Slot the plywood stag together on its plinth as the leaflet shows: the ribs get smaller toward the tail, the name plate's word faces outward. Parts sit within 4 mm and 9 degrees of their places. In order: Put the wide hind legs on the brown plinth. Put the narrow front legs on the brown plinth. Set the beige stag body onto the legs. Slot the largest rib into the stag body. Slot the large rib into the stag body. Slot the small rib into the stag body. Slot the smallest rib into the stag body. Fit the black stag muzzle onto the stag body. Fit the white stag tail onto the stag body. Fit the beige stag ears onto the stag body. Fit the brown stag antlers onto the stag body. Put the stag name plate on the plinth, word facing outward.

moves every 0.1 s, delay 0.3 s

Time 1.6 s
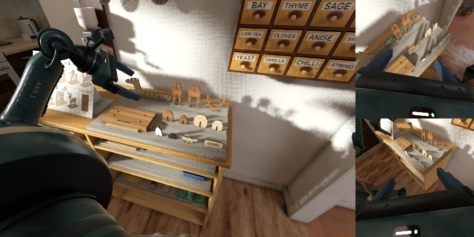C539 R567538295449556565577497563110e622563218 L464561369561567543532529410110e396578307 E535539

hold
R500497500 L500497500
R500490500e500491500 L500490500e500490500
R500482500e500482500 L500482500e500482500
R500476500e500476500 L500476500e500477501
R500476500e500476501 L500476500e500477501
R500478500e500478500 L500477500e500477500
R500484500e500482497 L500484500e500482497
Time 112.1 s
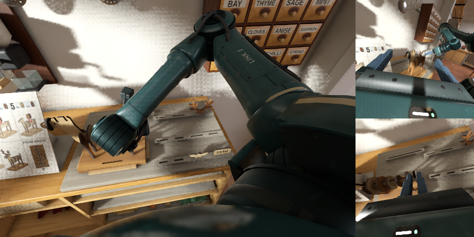C544 R463591340486564576598500518013e520529346 L379569299568489572573500431110e393594208 E460544

R518491524499482499500
R523494527499482499500
R528498526499481499500
R532501523500481499500
R535506517500481499500e582537466
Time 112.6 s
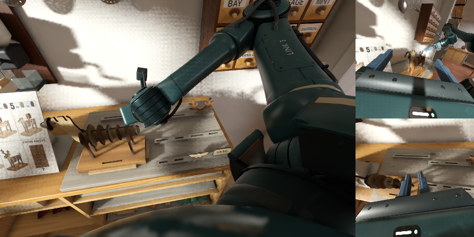C544 R469585348465565567588498548020e546524347 L379569299568489572573500431110e393594208 E460544

R537510511499481499500
R538514505499482499500
R537516499500482500500e553532449
R536519492500481499500
R536521488500481499500
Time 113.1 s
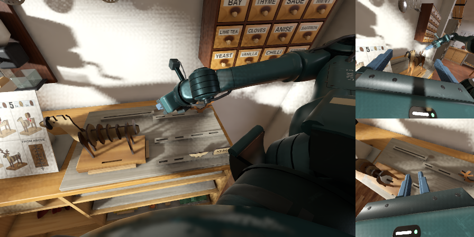C544 R485586357448567552569498572020e588538333 L379568299568490572573500431110e393594208 E460544

R533522484500481499500
R532523481500482499500e518507459
R529524478500481499500e516504463
R527525476500481499500e510503470
R524526476500481498500e507501478
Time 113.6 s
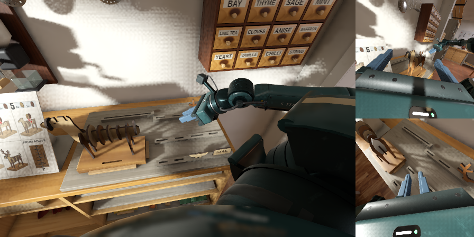C544 R506599352433569530539498592020e609551306 L379569299568490572573500431110e393594208 E460544

R521525476499481498500e505504483
R517523479499481499500
R513522482500481499500
R509521487500484499500
R505518491500487499500
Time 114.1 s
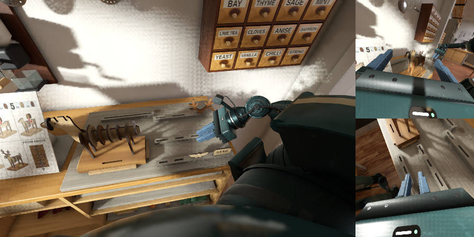C544 R519612339429570505506498600020e614553292 L379569299568489572573500431110e393594208 E460544

R502514496e496495514
R501511499500497499500e498491512
R501507500e499492508
R500503500500500500500e500494504
hold
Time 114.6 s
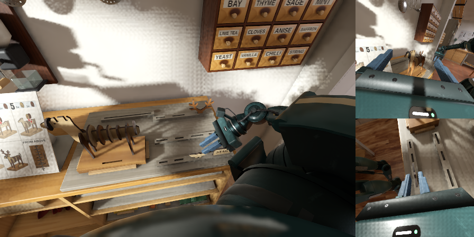C544 R523621334430571490484499599020e614553294 L379569299568490572573500431110e393594208 E460544

hold
hold
R500507500e499495506
R500514499499500500500e496493513
R500516500e495495514
